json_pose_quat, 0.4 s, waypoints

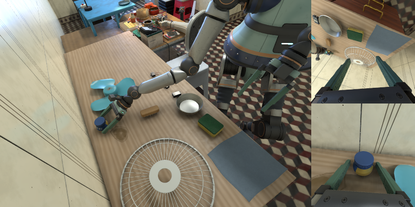R 457 -722 14, 63 -63 -46, -71 -71 0, 79. L 357 -104 202, 44 -47 -76, 40 86 -31, 80. Camera 790 -279 647, -61 -26 -75, -27 96 -11
{"right": {"position": [0.457, -0.722, 0.014], "rotation": [0.199, 0.789, -0.327, 0.481], "gripper": 0.079}, "left": {"position": [0.357, -0.104, 0.202], "rotation": [0.270, 0.154, 0.927, -0.211], "gripper": 0.080}}

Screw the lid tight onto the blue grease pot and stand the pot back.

{"right": {"position": [0.455, -0.721, 0.018], "rotation": [0.198, 0.790, -0.326, 0.481], "gripper": 0.080}, "left": {"rotation": [0.269, 0.155, 0.927, -0.210]}}
